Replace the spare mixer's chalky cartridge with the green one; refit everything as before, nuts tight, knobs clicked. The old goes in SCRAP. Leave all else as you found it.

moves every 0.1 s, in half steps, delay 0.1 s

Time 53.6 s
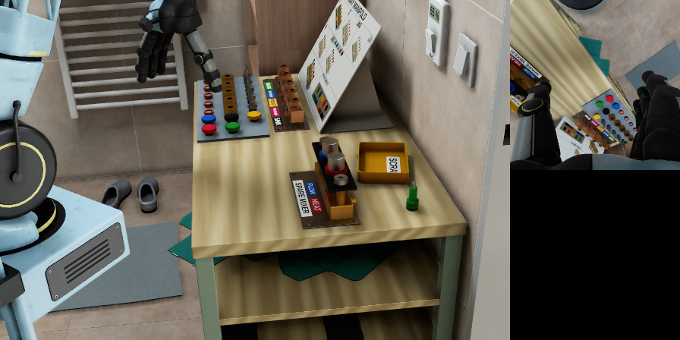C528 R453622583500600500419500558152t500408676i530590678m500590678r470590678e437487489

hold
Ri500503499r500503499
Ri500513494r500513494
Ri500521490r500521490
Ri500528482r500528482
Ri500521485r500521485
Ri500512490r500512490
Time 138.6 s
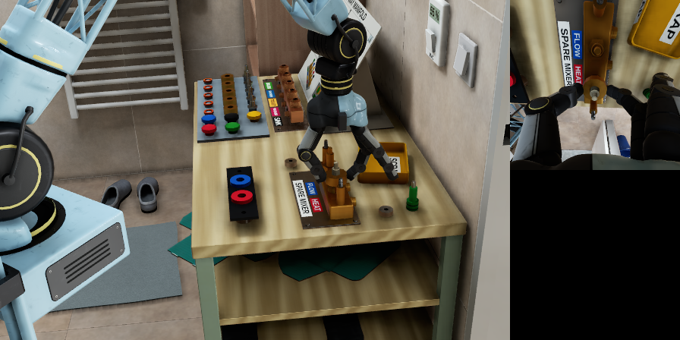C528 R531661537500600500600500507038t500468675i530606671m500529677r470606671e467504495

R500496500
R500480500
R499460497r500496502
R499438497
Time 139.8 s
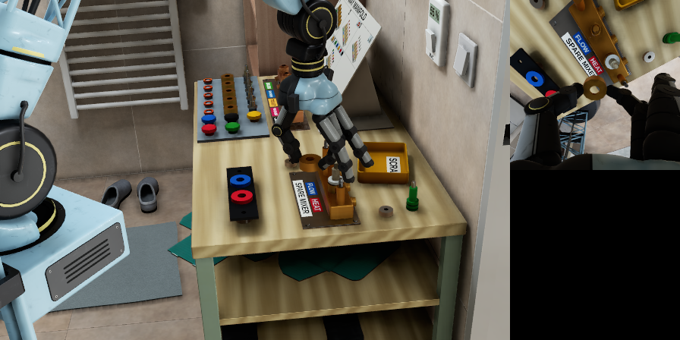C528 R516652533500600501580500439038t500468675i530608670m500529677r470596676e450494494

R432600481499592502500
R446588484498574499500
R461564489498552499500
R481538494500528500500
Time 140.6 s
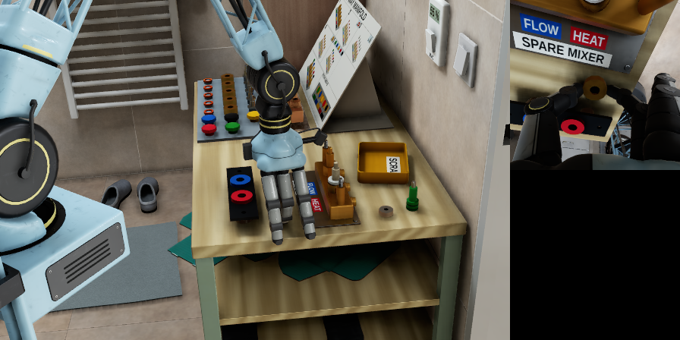C528 R501675529500600500523500403038t500468675i530608670m500529677r470594677e451503510

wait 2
R500502500t500509498m500487497
Rt500501500m500498500
Rt500499500m500501500
hold
Rt500499500
Rt500499500m500501500
Rt500496500m500503500
R500496500t500494500i500508495m500506500r500514493
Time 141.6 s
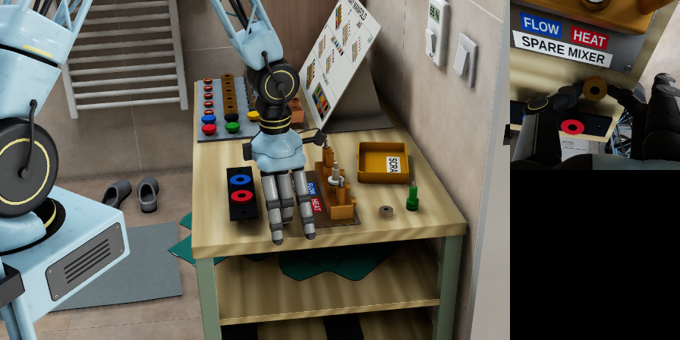C528 R501675529500600500524500403042t500466676i530608670m500532678r470594677e451503510

R502480501t500494500i500511492m500507500r500520489
R506458502501498498500t500497500i500509493m500504500r500523486
R523432507505486489500i500505496m500501500r500516489
R543418511506472479500i500505496r500512491
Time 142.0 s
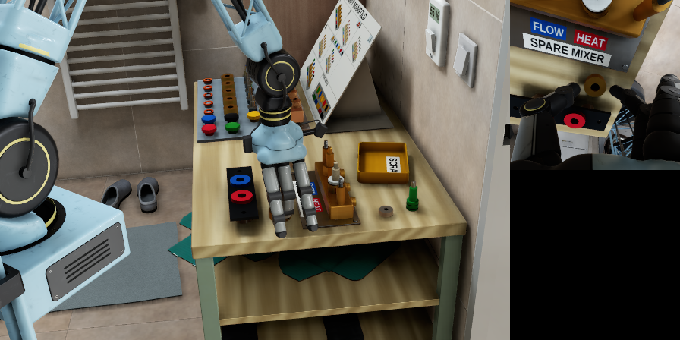C528 R502669529501600501525500403053t500461676i530615665m500538678r470614665e448500508

R561424514511462472500i500506495r500508494
R569438517514456471500
R567454515513460473500i500505496r500502498
R549474511513470479500i500508493
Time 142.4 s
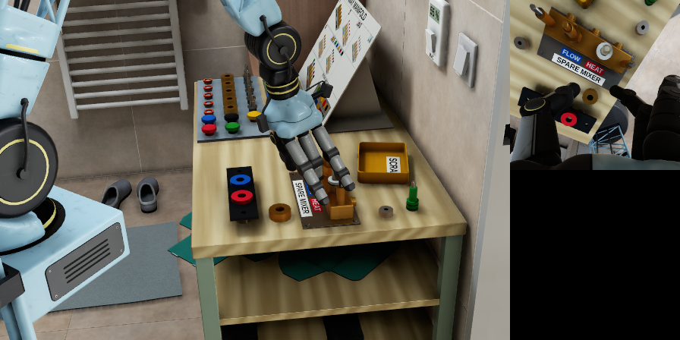C528 R515655533519598512551500414053t500461676i530618663m500537678r470623659e443492496

R531492508510480487500i500505496
R526500506508484490500i500505496r500503497
R526500506508486490500
R526498504508486490500
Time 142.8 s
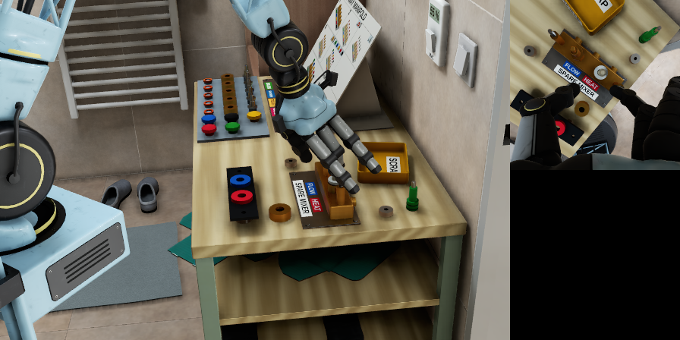C528 R523652535525594521564500423053t500461676i530624658m500537678r470622659e449491487

R526498504508484490500
R524506505509484493500i500502498
R522524505509488493500
R520538504507490494500
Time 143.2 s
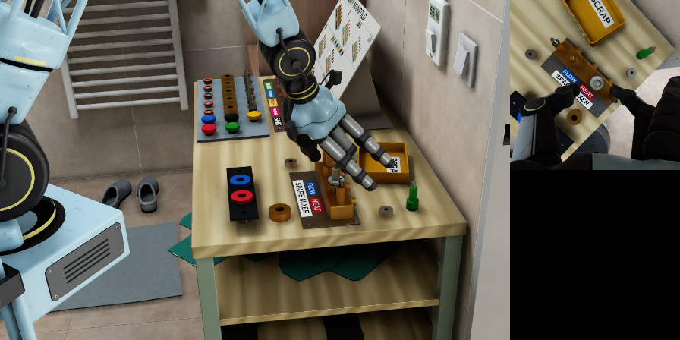C528 R528653536528591529572500430053t500461676i530623659m500537678r470622659e458492478

R512542503506492496500
R504538502i500503497
R500528500
R499518502
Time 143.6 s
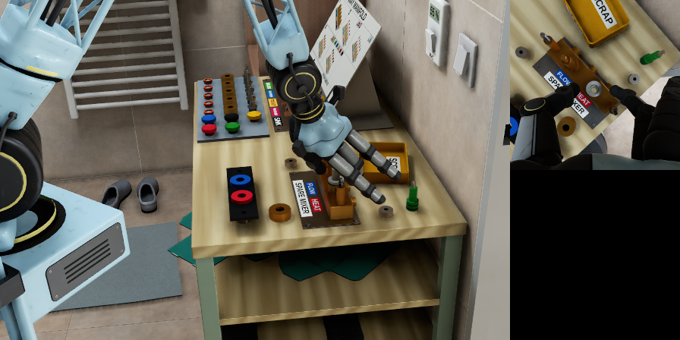C528 R530661536529590533575500433053t500461676i530623659m500537678r470622659e470497472

R498510499
hold
hold
R500500500
hold
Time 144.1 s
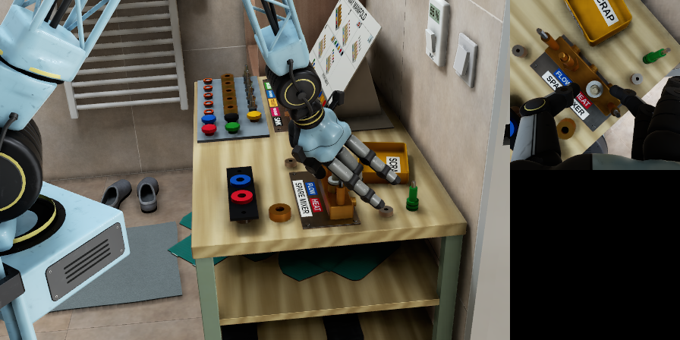C528 R530663536529590533575500433053t500461676i530622659m500537678r470622659e473499471

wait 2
R501500503t500503500i500502498m500497500r500503497
R503500503t500507500m500493500
Rt500510500m500490500
Rt500512500m500489500r500503497
Rt500512500m500489500
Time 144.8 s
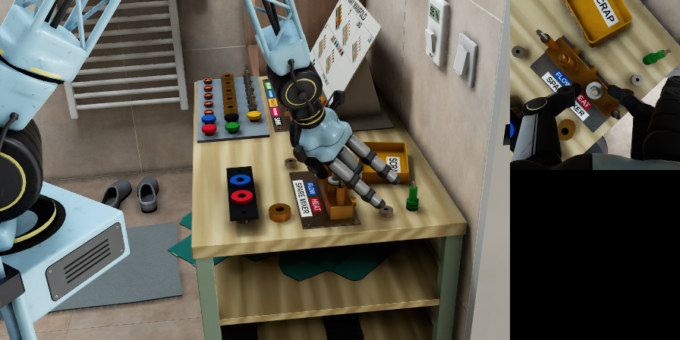C528 R530663537529590533575500433043t500466676i530622660m500532678r470622660e473499472

Rt500502500m500497500r500503497
Rt500504499i500501499m500493498r500501499
Rt500506498i500496503m500489496r500497503
Ri500493506r500493505
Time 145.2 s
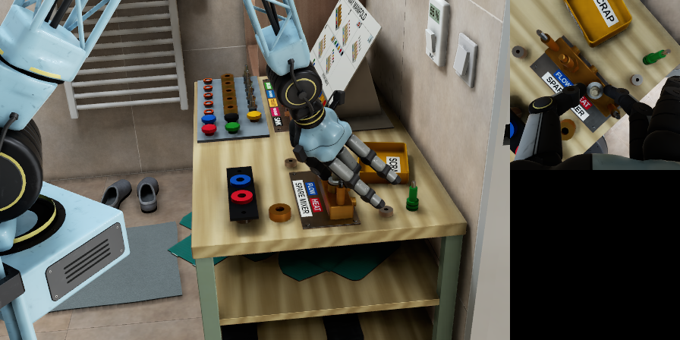C528 R530663537529590533575500433029t500473676i530621660m500525678r470621661e473499472

Rt500508498i500492506m500489497r500492506
R500496500i500494504r500492506
R500492500i500495503r500492505
R500478500i500494504r500492505
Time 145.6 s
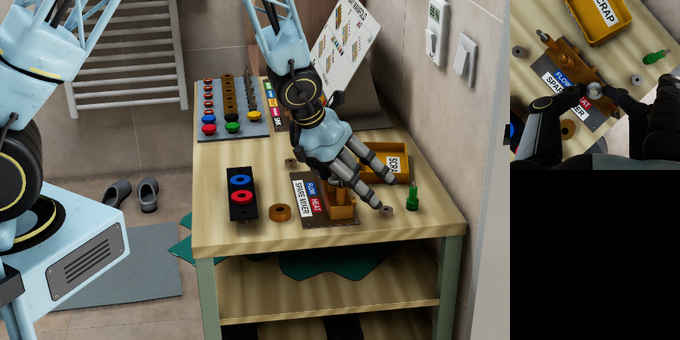C528 R530663537529590533575500433027t500473676i530612668m500523677r470613667e473499472

R500462500i500493504r500495503
R500444500i500493504r500494503
R505436498500504500500
R525448493499512502500i500495502r500495503
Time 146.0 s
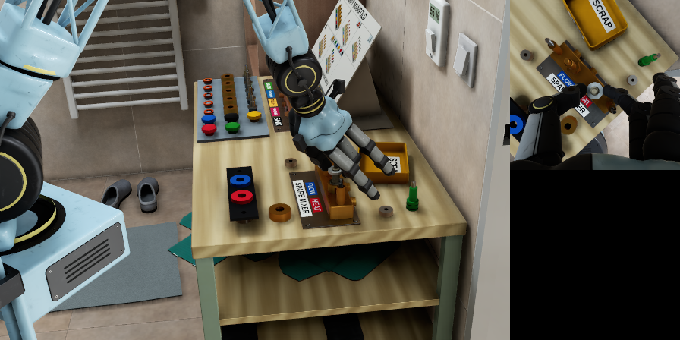C528 R530656537529590533574500433027t500474676i530604672m500523678r470605672e467495471

R548468487499524502500i500496502r500495503
R578490482500536500500i500496502r500495502
R597504479498546499500i500495502r500498501e499522575
R605528476498550499500r500499500e517540591
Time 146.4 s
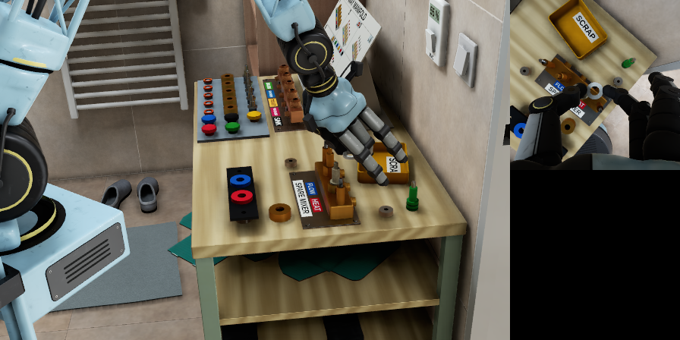C528 R540648534534590528563501422027t500474676i530599675m500523678r470598675e460492476

R608548475498552499500r500498501
R583550482499540497500
R550538488499524497500
R525522491499514497500
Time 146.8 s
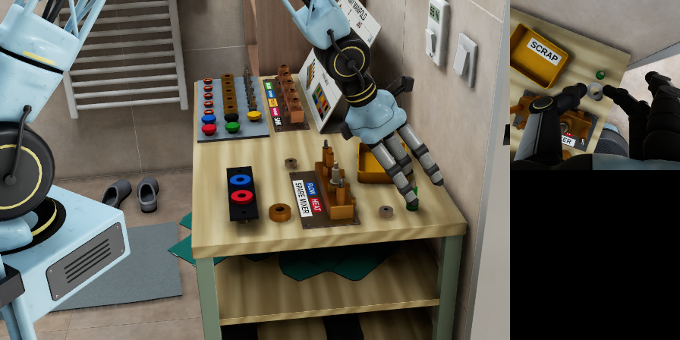C528 R560656529540590516535501406027t500474676i530595676m500523678r470596676e465502493

R513516495
R507508499499504497500
R503502499
hold
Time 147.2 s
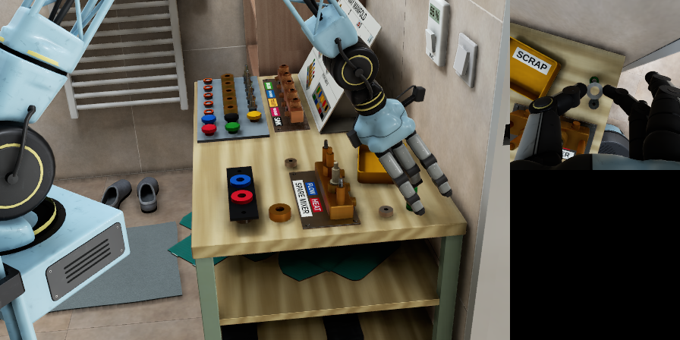C528 R564659528542590513529500404027t500474676i530595676m500523678r470595676e467505498

hold
hold
hold
R507500503
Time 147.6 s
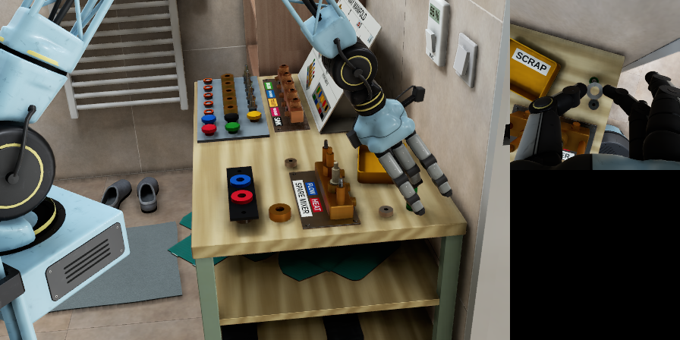C528 R564659528542590512528500404027t500474676i530595676m500523678r470595676e466505498

R517500507
R520504508
R519510506
R512514503
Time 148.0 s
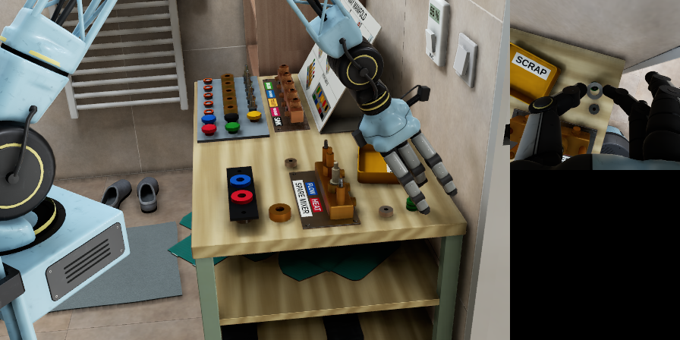C528 R567660529542590512528500404027t500474676i530595676m500523678r470595676e468507499

R504520502
R499520502
R500520500
R500516500
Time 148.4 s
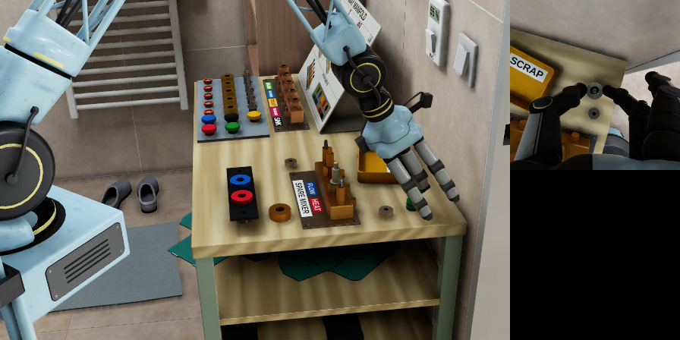C528 R568664530542590512528500404027t500474676i530595676m500523678r470595676e471509500

R498516499
R500522500
R501528498
R500528500
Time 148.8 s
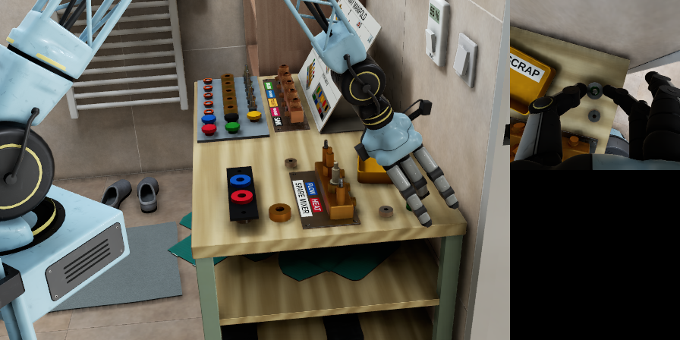C528 R568668530542590512528500404027t500474676i530595676m500523678r470595676e473511501

R499522502
R499516502
R501512498
hold
